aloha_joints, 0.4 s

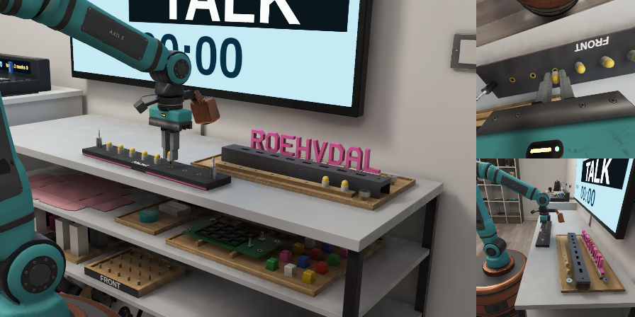R joints -22 -15 130 0 65 -4, 439 157 52, 0 0 -100, -44 90 0, 15. Base. Camera 14 -1197 416, 40 88 -25, 91 -41 3
[-0.392, -0.261, 2.266, 0.002, 1.131, -0.069, 0.14, 0.000, 0.000, 0.000]

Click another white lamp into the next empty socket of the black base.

[-0.391, -0.259, 2.274, 0.002, 1.121, -0.070, 0.00, 0.000, 0.000, 0.000]
